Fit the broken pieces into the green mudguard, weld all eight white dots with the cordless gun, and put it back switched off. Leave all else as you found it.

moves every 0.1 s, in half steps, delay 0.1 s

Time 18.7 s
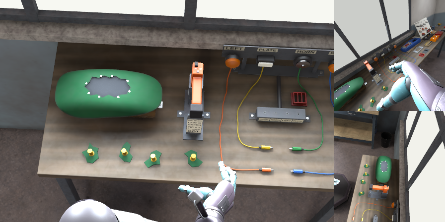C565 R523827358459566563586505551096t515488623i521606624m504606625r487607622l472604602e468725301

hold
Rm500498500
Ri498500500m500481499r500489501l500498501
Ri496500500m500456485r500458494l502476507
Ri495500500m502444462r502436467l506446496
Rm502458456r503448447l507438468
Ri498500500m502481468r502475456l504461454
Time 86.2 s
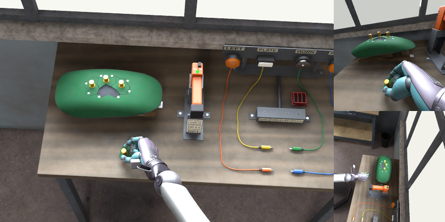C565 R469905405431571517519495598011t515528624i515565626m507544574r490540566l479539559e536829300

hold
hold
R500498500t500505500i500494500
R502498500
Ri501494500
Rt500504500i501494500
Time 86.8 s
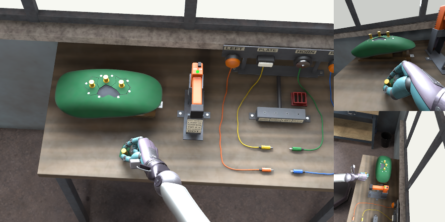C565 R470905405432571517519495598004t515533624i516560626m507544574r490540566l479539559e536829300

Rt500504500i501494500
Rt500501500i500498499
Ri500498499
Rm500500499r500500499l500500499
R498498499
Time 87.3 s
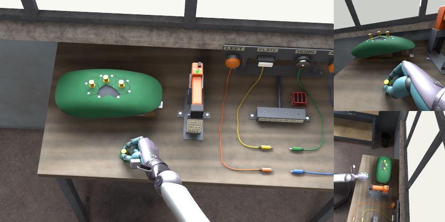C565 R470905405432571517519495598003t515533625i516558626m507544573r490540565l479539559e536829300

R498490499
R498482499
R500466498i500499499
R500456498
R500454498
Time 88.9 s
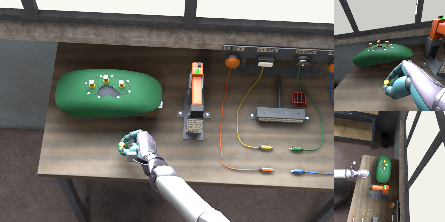C565 R468889409433570526535497594003t515533625i516558625m507544573r490540565l478539558e533795320

R479408558497580503500e319294675
R476408565497590503500e282318659
R473416568497594503500e258350636
R471424568499596502500e254384608
R467436569501598504500e279424582
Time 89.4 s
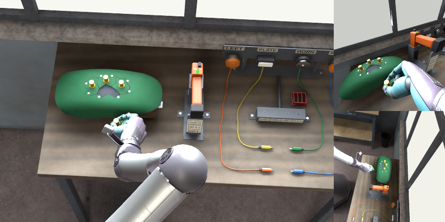C565 R464873423455569556579502561003t515533625i516558625m507544573r490540565l479539558e494761350

R463446572503598505500
R460464575504600507500
R456482576502600508500
R455508570502596510500
R457528561500586508500
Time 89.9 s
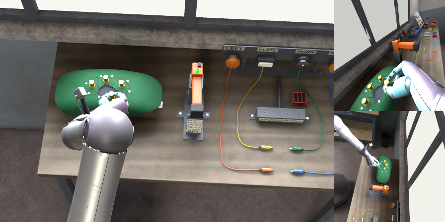C565 R459866440497566575600505500003t515533625i516558625m507544573r490540565l479539558e465760362

R467544543499564506500
R480550527499542504500
R491544512500524502500
R499536504
R502522500
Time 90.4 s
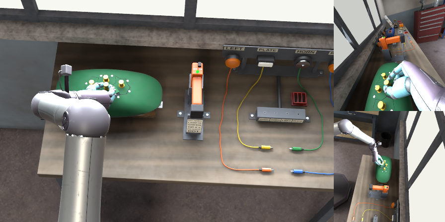C565 R455874446518566573595507469003t515533625i516558625m507544573r490540565l479539558e457774371

hold
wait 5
R503498497
hold
hold
hold
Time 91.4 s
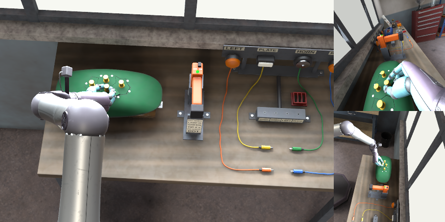C565 R456875446519566573595507469003t515533625i516558625m507544573r490540565l479539558e456775372

R502500500
R502502500
hold
R501504498
R501504498
hold
R501502498
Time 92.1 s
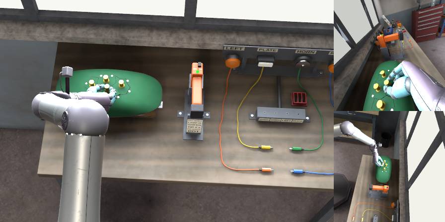C565 R456877446519566573595507469003t515533625i516558625m507544573r490540565l479539558e456776372

R501502498
hold
hold
R501500498
hold
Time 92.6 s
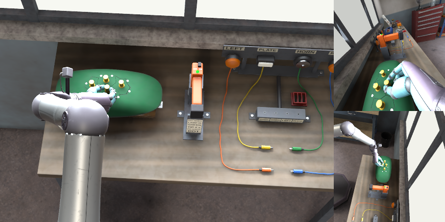C565 R456877446519566573595507469003t515533625i516558625m507544573r490540565l479539558e456776372

hold
Rt500501500i500499500
Rt499500500i500501500
Rt500498500i500502500
Rt500495500i499504500
Rt500495500i499506500
Rt500497500m500500501r500500501l500500501
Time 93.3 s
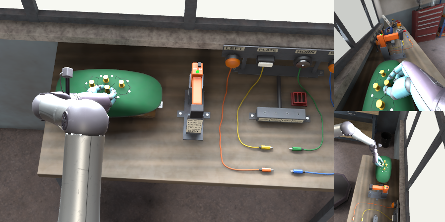C565 R456877446519566573595507469010t515528625i515563625m507544573r490540565l478539558e456776373

hold
Ri500502500
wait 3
R501490498
R503478497
R508456492496500501500
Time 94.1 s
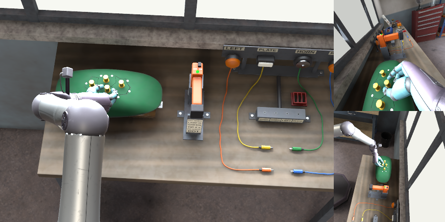C565 R456876446519566573595507469012t515528625i515565625m507544574r490540566l478539559e456776372

R519434483492500500500
R534410468483500496500
R553394453471500490500
R571386444461498484500
R587386441452498478500
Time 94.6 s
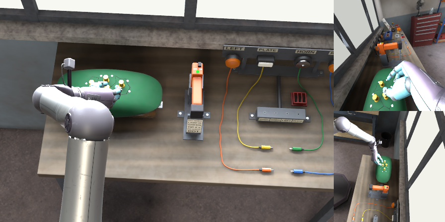C565 R462860440521574564595500469012t515528625i515565625m507544574r490540566l478539559e462762364

R603398447444494472500e540436443
R613412455438492463500
R622438470436486455500
R625462483436482447500
R628494501439478440500
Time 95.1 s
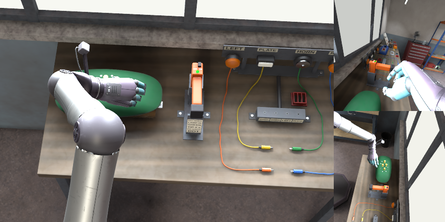C565 R484845431538586534592466482012t515528625i515565625m507544574r490540566l478539559e467753356

R625520518444474437500
R616550533451472438500
R606566541460472442500
R583566540469474454500
R559556532480480466500
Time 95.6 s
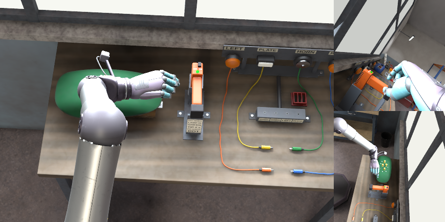C565 R508853436566573516572432513012t515528625i515565625m507544574r490540566l478539559e467766366

R533536519489486480500
hold
hold
hold
hold
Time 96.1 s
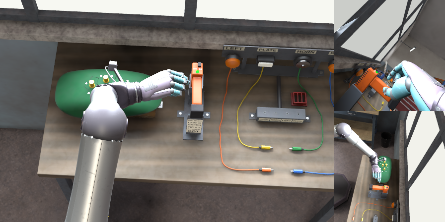C565 R512857439571568516565427521012t515528625i515565625m507544574r490540566l478539559e467772369

hold
Rt500496500i500506501m499499504r500500501
Rt500484502i500519502m499502520r500499514l501498506
Rt500470501i502531501m497523542r498511539l501501526
Rt500466498i503530499m497555545r497544553l497524546
Rt501475496i506522497m499553530r496561541l492560538
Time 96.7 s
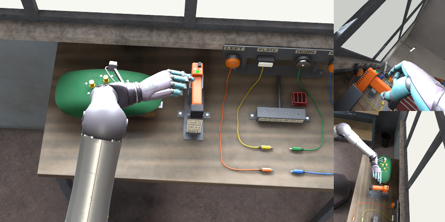C565 R512857439571568516565427521064t515501626i517595627m504564616r488550605l479540587e467772369

Ri504511497m500540509r499551517l492562517
Rm501518500r501529501l497539498
Rr501513498l500516494
Rt500501501i500501500m500499500r500504499l500502499
R504502501t500517502i501491500m500488500r500490499l500495503
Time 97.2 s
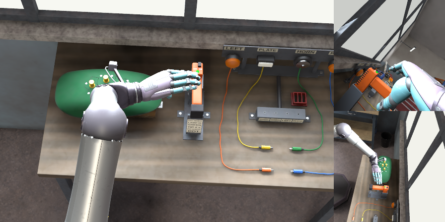C565 R512857439571568516565427521096t515488623i520602625m504605625r488605622l472603603e467772369

R511508502
R524520505t500513501i500490500m500488500r500488500l501494503
R536532506i500498500m500495500l501493503
R547544510i500496500m500495500r500494500l500497501
R554550512t500500498m500497500l500496502
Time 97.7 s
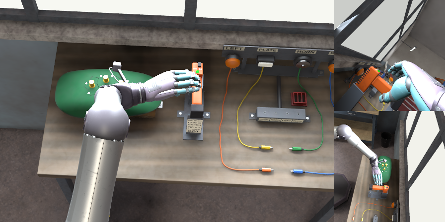C565 R516861440571568516565427521071t515505625i521591626m504590625r487590622l473592608e469776370

R558554511t500499499m500497500
R558554511t500501500i500498500
R554548510t500502500
R547542510t500512500i500494500m500496500
R539536507t500504500i500498500m500498500
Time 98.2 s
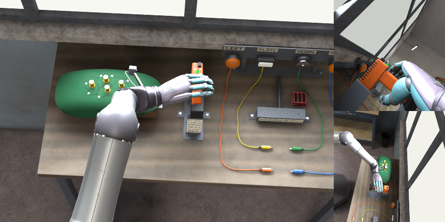C565 R527871443571568516565427521064t515508625i521586626m504587625r488588621l472590609e473785373

R534530506t500512499i500493499m500496499
R528522504t499494500i500503500m500502500
R519518502
R513510501i500505500
hold
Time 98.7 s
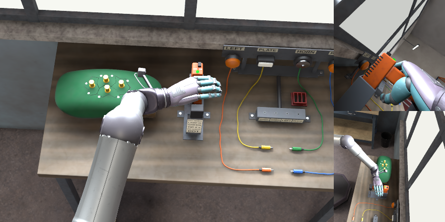C565 R532876444571568516565427521065t514507625i521587626m504587625r488588621l472590609e475790374

hold
hold
Rt502507500i500492500m500491500r500492500l498501499
Rt503522500i501492501m499494502r498491501l497491502
Rt502518501i502488500m499488498r497488499l498489503
Rt501517500i502488499m500488497r498488498l498489502
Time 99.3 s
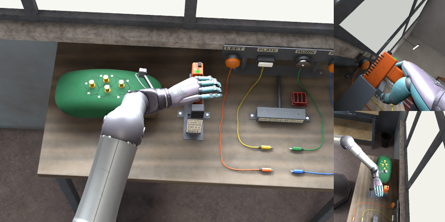C565 R533877444571568516565427521047t516518625i522580626m504581626r487581622l470586610e475791374

Rt502516499i502488498m501489497r500489498l499489501
Rt502515499i502488498m501489497r501489497l500489501
Rt501510499i501488497m501489496r502489497l501489500
Rt501509499i500489497m501489496r502490496l502490499
Rt500513496i499490497m500490495r501490496l503490499
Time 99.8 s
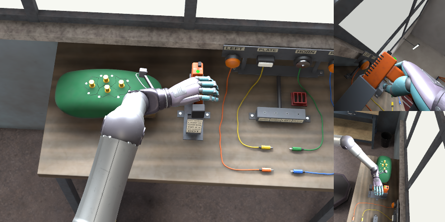C565 R533877444571568516565427521013t518536625i525565623m504562621r487563618l470568612e475791374

Rt500515495m500490494r501490495l504490498
Rt499515495m500491494r501490495l504491498
Rt499515494i499496499m500491493r501491494l504491497
Rt498513496m500491493r501491494l504491497
hold
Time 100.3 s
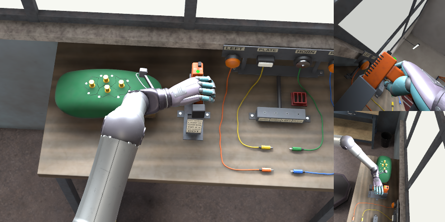C565 R533877444571569517566427520000t518545622i525563622m504547611r488547610l474554609e475791374

Rt495492504m501492493r502492493l504491496
R500496498500500498500t495489504m500493492r502493493
R500490498t496489503i500496499m500493492r502493493l503496498
R499482496t499500501i500498500m500494492r501493492l501501500
R499474496t500505500m500494492r500494492l500502501
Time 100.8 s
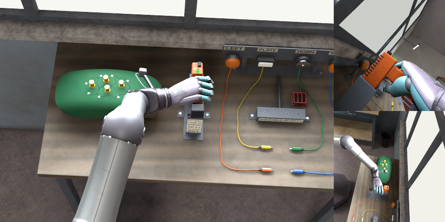C565 R532876444571568516565427521006t515528627i524562622m505536600r491536599l476546606e475790374

R499460496m500495491r500494492
R500448498
R500428498
R500412498m501496491r501496492l501498499
R500396498r501496492l502497498
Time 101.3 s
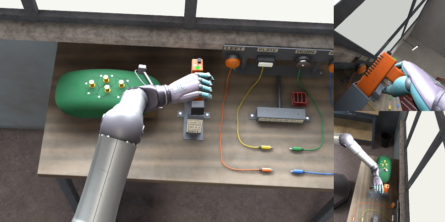C565 R532866444572568516565427521005t516527627i525563622m505531591r491529590l476548607e475782372

R500386498r501496492l502496498
R499384496i500497500m501498497r501496491
R499390496t498509499
R499408496i500497499m501499499r501497491l501498499
R500430498
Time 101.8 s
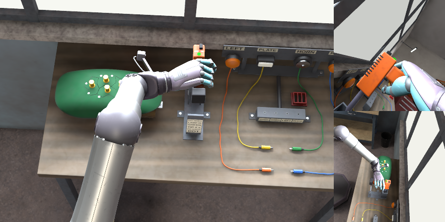C565 R532847444572568516565427521006t517526628i525563623m506530588r492526584l477545605e474767365

R500456498r501498494l501498499
Rl502497498
Rr500498495
Rm501499498
Rm501498497l501498499
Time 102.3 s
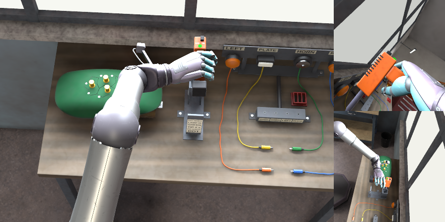C565 R532840444572568516565427521006t517525628i525562622m507529588r492526583l478542603e474764363

Rr500498497l501498499
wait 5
R483498498
R461498499500498502500
R422498500500494502500e478494503
R389498501500492502500
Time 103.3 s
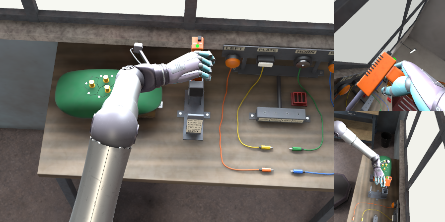C565 R528841444571568517565427521006t517525628i525562622m507529588r492526584l478541603e472764363

R361498503500490500500
R347500505500488500500
R339500505500488500500
R339502505500488502500
R351506504500490502500
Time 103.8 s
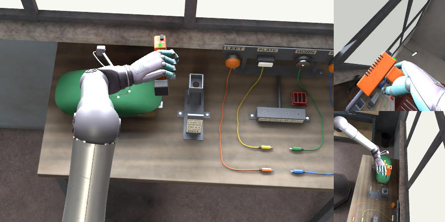C565 R499841446570568523563427526006t517525628i525562622m507529588r492526584l478541603e461762364

R369512502500492502500
R403526500500494502500
R438534500
R469534499
R487528499
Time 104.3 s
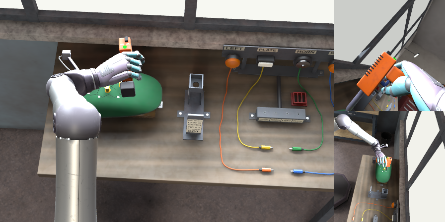C565 R480846446569568525562427529006t517525628i525562622m507529588r492526584l478541603e453766368

R498516499
hold
hold
hold
hold
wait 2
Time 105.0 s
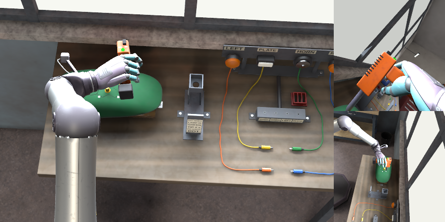C565 R480848447569568526562427529006t517525628i525562622m507529588r492526584l478541603e453768369

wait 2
R501500498
R501504498499498502500
R501512498499498504500
R501516498
R501516498499500504500
R501512498
hold
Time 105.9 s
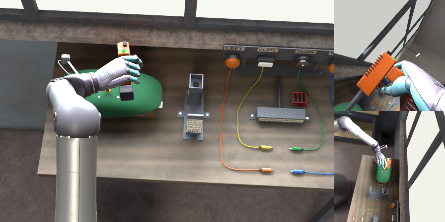C565 R480852447567570525563428530006t517525628i525562622m507529588r492526584l478541603e453769369

hold
hold
hold
hold
hold
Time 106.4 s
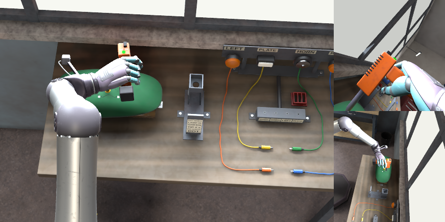C565 R480852447567570525563428529006t517525628i525563622m507529588r492526584l478541603e453769369

hold
hold
hold
hold
hold
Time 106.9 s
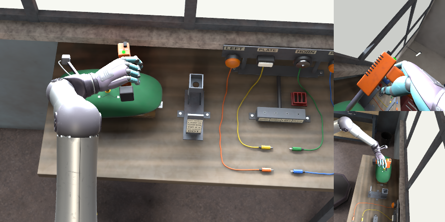C565 R480852447567570525563429529006t517525628i525563622m507529588r492526584l478541603e453769369

hold
hold
hold
hold
hold
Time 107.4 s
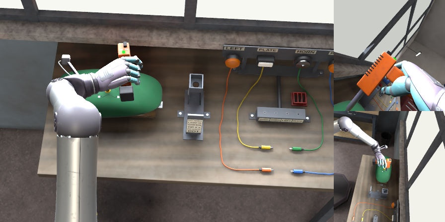C565 R480852447567570525563429529006t517525628i525563622m507529588r492526584l478541603e453769369

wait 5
R501496498
R500492498
R496484501
R488478503
R473478506
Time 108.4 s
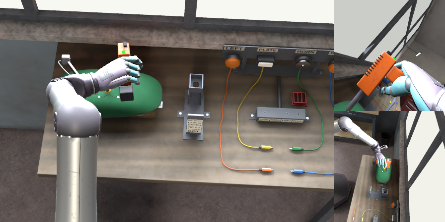C565 R479851447567570525563429530006t517525628i525563622m507529588r492526584l478541603e453769369

R457482510
R446490515
R444496515
R454502513
R467508508
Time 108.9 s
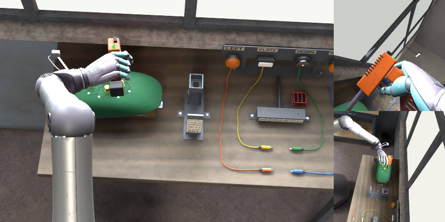C565 R471849450567570525563428530006t517525628i525563622m507529588r492526584l478541603e448771370

R482510504
R494508499
R500504498
hold
R501500498
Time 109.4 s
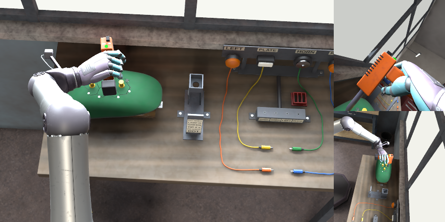C565 R467851451567570525563428529006t517525628i525563622m507529588r492526584l478541603e447773371

hold
hold
hold
hold
hold
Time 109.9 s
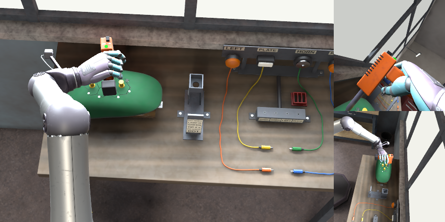C565 R467851451567570525563429529006t517525628i525563622m507529588r492526584l478541603e447773371

hold
hold
hold
hold
hold
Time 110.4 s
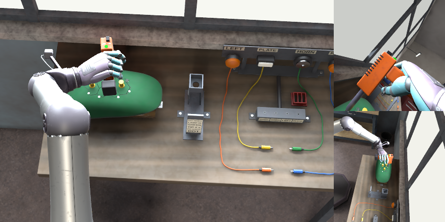C565 R467851451567570525564429529006t517525628i525563622m507529588r492526584l478541603e447773371

hold
hold
hold
hold
hold
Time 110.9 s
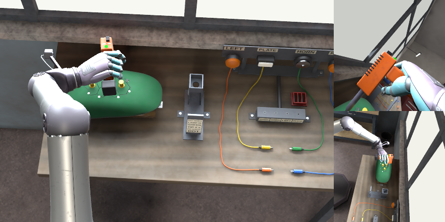C565 R467851451567570525564429529006t517525628i525563622m507529588r492526584l478541603e447773371

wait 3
R501494498
R500490498
R493484497
R485480497
R470484497
R458492497
R456502498
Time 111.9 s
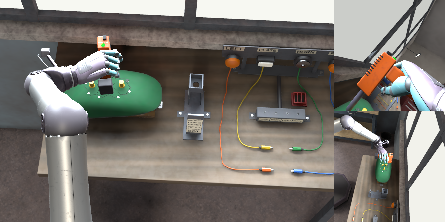C565 R464849451567570525563429530006t517525628i525563622m507529588r492526584l478541603e445772370

R465510498
R479510497
R491508496
R499504496
R501502498
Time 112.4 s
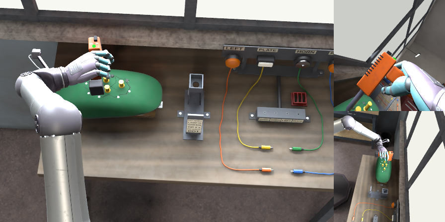C565 R459851450567570525563428530006t517525628i525563622m507529588r492526584l478541603e442774371

hold
hold
hold
hold
hold
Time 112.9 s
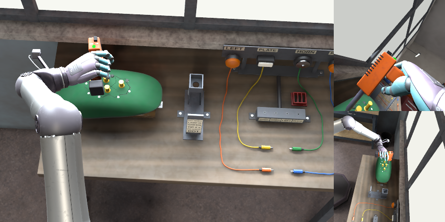C565 R459851451567570525563429529006t517525628i525563622m507529588r492526584l478541603e442775371

hold
hold
hold
hold
hold
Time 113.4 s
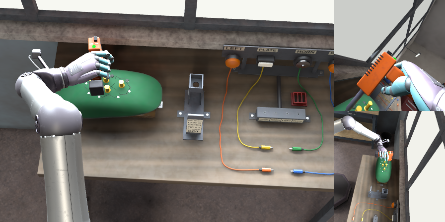C565 R459851451567570525564429529006t517525628i525563622m507529588r492526584l478541603e442775371

hold
hold
hold
hold
hold
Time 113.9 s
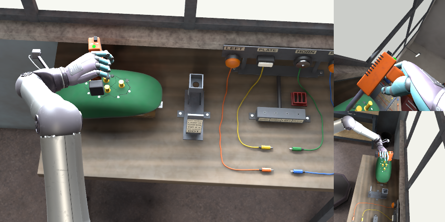C565 R459851451567570525564429529006t517525628i525563622m507529588r492526584l478541603e442775371

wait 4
R501494498
R501490496
R497484495
R489480490
R476484483
R461490474
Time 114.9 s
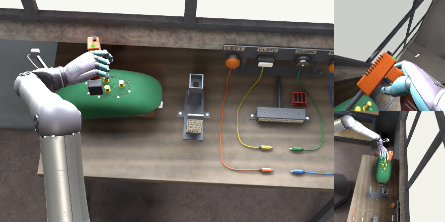C565 R457849450567570525563429530006t517525628i525563622m507529588r492526584l478541603e442773371

R450498469
R447504467
R457510473
R471514480
R485514487
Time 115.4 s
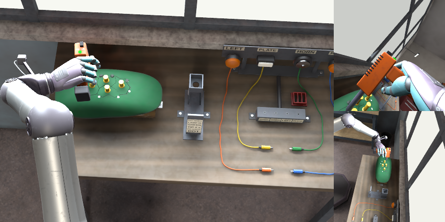C565 R448851445567570525563428530006t517525628i525563622m507529588r492526584l478541603e437774370

R494510493
hold
hold
hold
hold
